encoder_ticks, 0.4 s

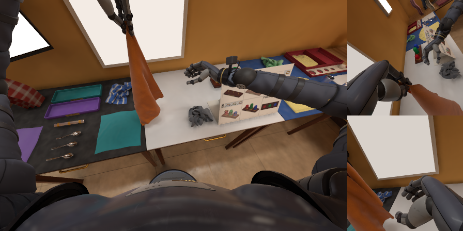R joints 79 62 -92 115 58 -11 84, 540 -93 1073, 3 84 -54, 98 8 18, 37, tips 15 21 124, 21 73 125, 4 73 126, -13 73 122, -28 75 109. L joints 91 41 -52 93 99 -83 -4, 538 117 1262, 6 -14 -99, -49 86 -15, 0, tips 15 -51 121, 23 -55 127, 5 -39 121, -12 -47 122, -28 -49 109. Torso joints 730. Base. Head -3 58. Camera 119 -4 1426, 53 -3 -85, -5 -100 0
2946,2758,1002,3361,2710,1918,3001,37,15,21,124,21,73,125,4,73,126,-13,73,122,-28,75,109,3084,2509,1452,3109,3175,1108,1999,0,15,-51,121,23,-55,127,5,-39,121,-12,-47,122,-28,-49,109,730,0,0,2048,2013,2708

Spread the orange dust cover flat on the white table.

2910,2752,1008,3347,2695,1951,3018,37,15,20,124,21,73,125,4,73,126,-13,73,122,-28,75,109,3073,2472,1471,3036,3241,1060,1833,0,21,-82,101,18,-25,113,6,-35,118,-12,-47,122,-27,-50,109,732,0,0,2048,2013,2707
